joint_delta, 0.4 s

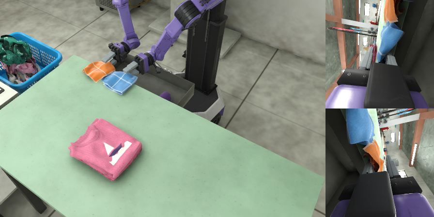R joints 89 -6 9 90 -144 -108 115, 579 -135 822, 99 9 -5, 5 0 100, 39. L joints 79 -10 29 80 -145 -107 94, 560 -2 820, 100 -8 -6, -6 1 -100, 39. Torso joints 784. Base. Camera 1268 846 1835, -49 -43 -76, -65 76 0

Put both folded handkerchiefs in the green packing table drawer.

R500499499496499505499500 L500499499498500503499500 B500500500
